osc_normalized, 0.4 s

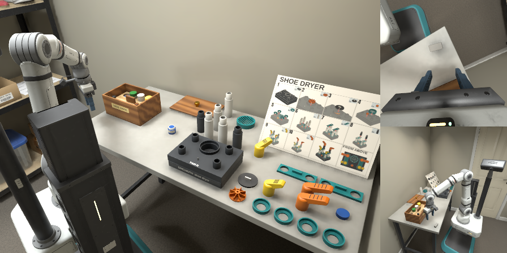R 366 -261 107, 0 -1 -100, 99 -16 0, 58. Base. Camera -858 155 752, 64 -54 -55, -67 -74 -4

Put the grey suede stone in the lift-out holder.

[-0.049, 0.290, -0.202, -0.001, -0.002, 0.205, -0.06, 0.000, 0.000, 0.000]
